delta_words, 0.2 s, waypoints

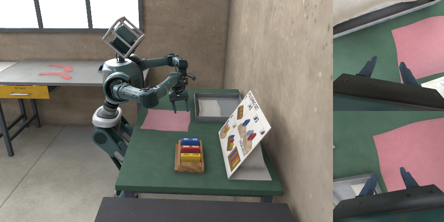R 84 746 1605, 17 98 -3, -98 17 9, 63. L 84 740 1819, -7 99 -11, -55 -13 -82, 63. Base. Camera 830, 0 42 91, 100 1 0

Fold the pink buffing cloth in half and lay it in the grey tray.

R left 21 down 5 near 15 cw 1 tipleft 2 L left 16 down 6 near 13 tipaway 1 cw 15 tipright 1 B500500500
